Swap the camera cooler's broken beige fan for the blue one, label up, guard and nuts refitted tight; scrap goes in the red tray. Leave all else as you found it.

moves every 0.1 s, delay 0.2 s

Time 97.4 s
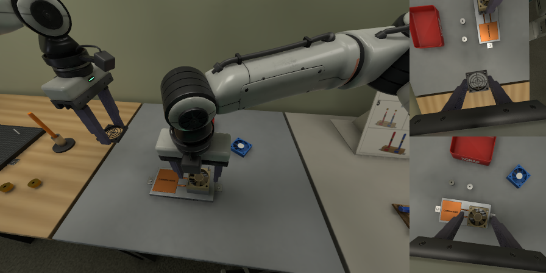C546 R496595304502598517599500489078e568518305 L436578328500600500488500401059e391502269 E496546

hold
R500501500
R500500500500500500460
R500500500500500500460
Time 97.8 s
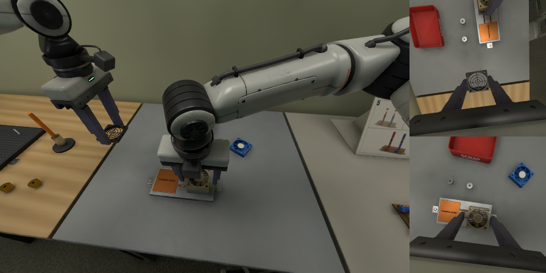C546 R496598304502598518599500489078e568520306 L436578328500600500488500401059e391502269 E496546

R500500500500500500460
R501500500500500500490
R501500500500500500490
R500500500500500500490
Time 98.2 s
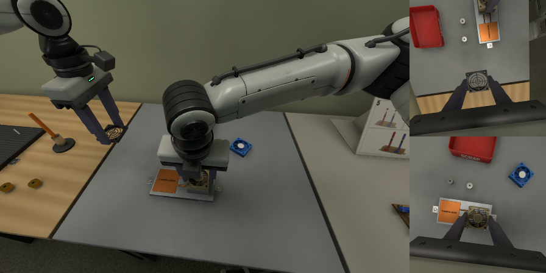C546 R496598304502598518599500489059e568520306 L436578328500600500488500401059e391502269 E496546

hold
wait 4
R500495500
R500489500
R500480500
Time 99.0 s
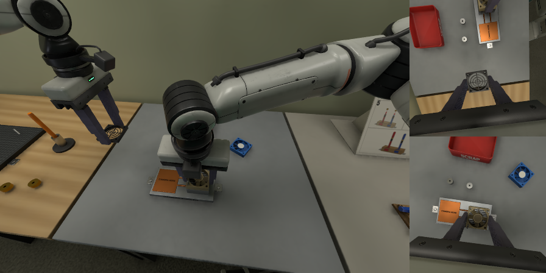C546 R496598304502598518599500489059e568520306 L436578328500600500488500401059e391502269 E496546

R500473500
R500472501e502484495
R500475504e502485495
R500485512500501500500
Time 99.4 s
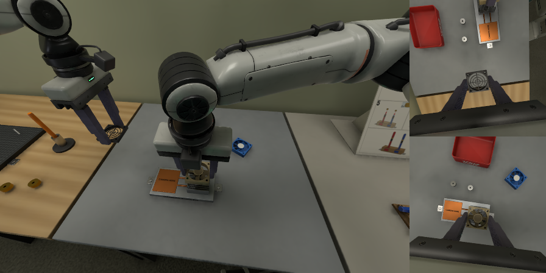C546 R496590304502598518599500489059e569517304 L436578328500600500488500401059e391502269 E496546

R499495522
R498501535500501500500
R497503545500502500500
R497506550
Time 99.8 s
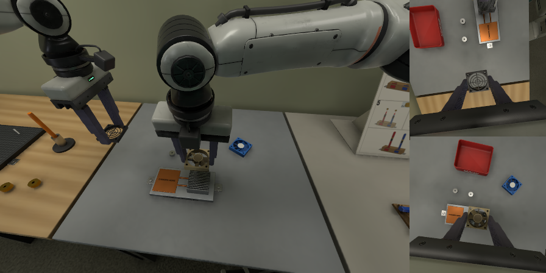C546 R496583311502598517599500488059e570513303 L436578328500600500488500401059e391501269 E496546

R497508552501501500500e491507503
R497510554501502500500
R496511554
R497513552502501500500
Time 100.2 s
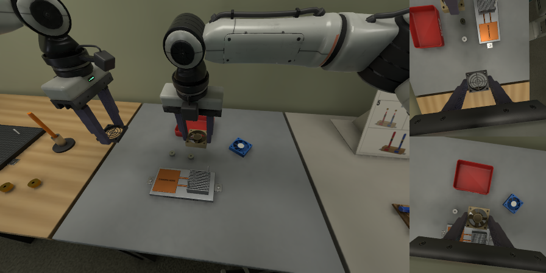C546 R495586333503599516599500485059e567517305 L436578328500600500488500401059e391502269 E496546

R497512550502501500500
R497511541501501500500
R498510531501501500500
R498510519
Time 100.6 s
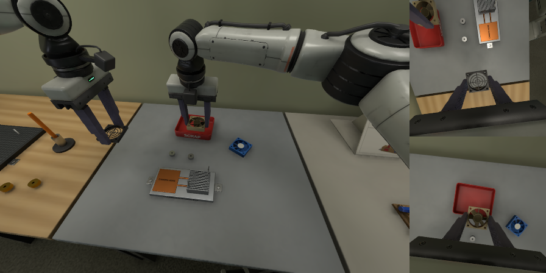C546 R494591355503599516599499483059e558523307 L436578328500600500488500401059e391502269 E496546

R499510508
R499506502
hold
hold
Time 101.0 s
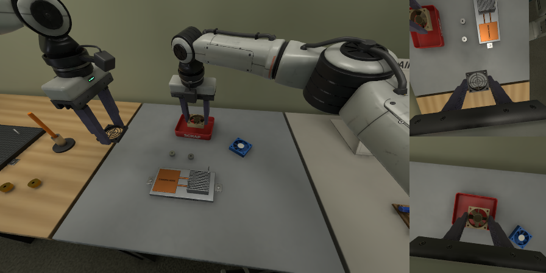C546 R493595362503599517598499483059e552528307 L436578328500600500488500401059e391502269 E496546

R500500500
R500501500
R500503500
R500507501
R500512501e502502499
R500515500
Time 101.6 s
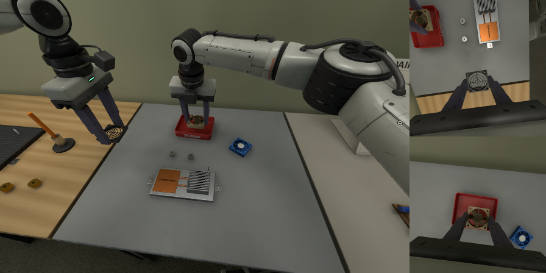C546 R493596362503598517598500483059e552528307 L436578328500600500488500401059e391502269 E496546

R500516500
R501517500500501501500
R501513500
R500509500500500500511
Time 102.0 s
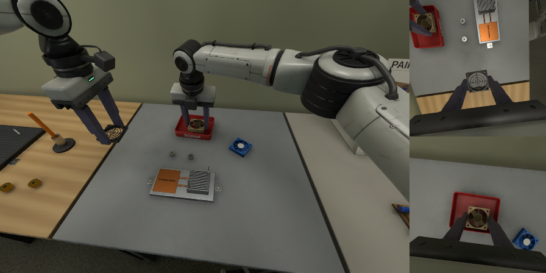C546 R493602362503598517599500483059e552530307 L436578328500600500488500401059e391502269 E496546

hold
hold
R500501500
hold
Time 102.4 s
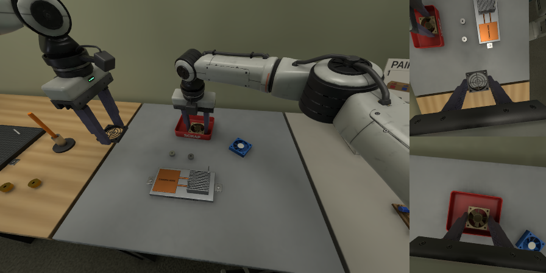C546 R493606362503598517598500482059e552533307 L436578328500600500488500401059e391502269 E496546

hold
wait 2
R500496500
R500490500
R500481500500501500500
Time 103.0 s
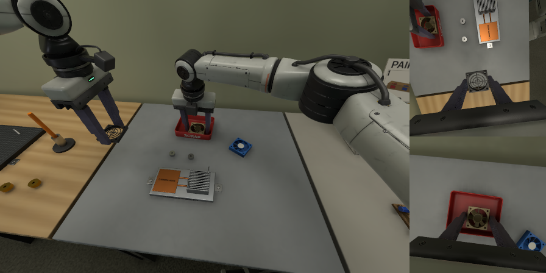C546 R493606362503598517598500482070e552533307 L436578328500600500488500401059e391502269 E496546

R501476500500502500500
R503477499500504500500
R506481497499506501503
R515489492498508501500e518490499
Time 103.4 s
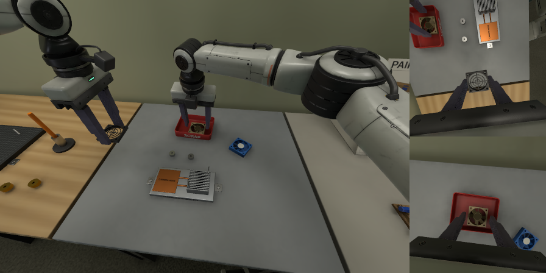C546 R493599362503598517598500481070e552529307 L436578328500600500488500401059e391502269 E496546

R524497487497509502505
R533500481496511502500
R540501477495514503503
R544501475494515503500
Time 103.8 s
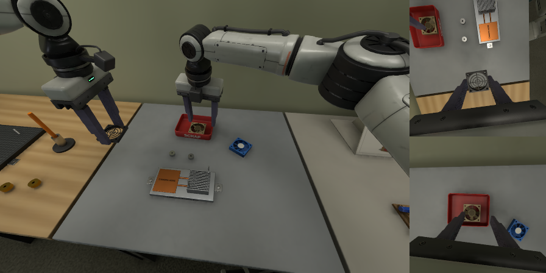C546 R499594359503599515595501470075e560526307 L436578328500600500488500401059e391502269 E496546

R544502475494515503503e548500490
R541502476494514502500e542498488
R538502478494513501500
R530505483495510501500
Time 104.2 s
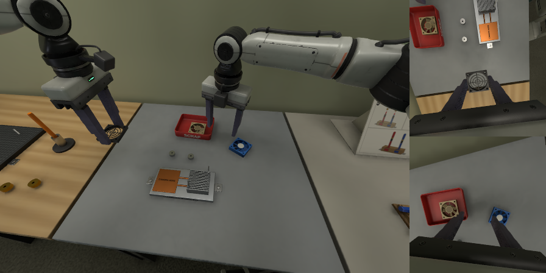C546 R515594350501600508588503453081e581526304 L436578328500600500488500401059e390502269 E496546

R521509488496507501500
R511510494
R504510498499501499500
hold
